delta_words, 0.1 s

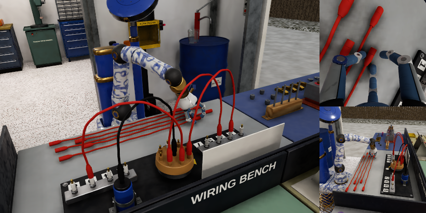R 151 570 1006, 43 89 16, 45 -6 -89, 37, tips 0 -27 147, 24 14 146, -21 13 145. Base. Camera 592, -2 45 89, 100 4 0

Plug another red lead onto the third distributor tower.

R right 1 down 1 tipaway 0 close 2t500503500i498499500m499499502 B500500500
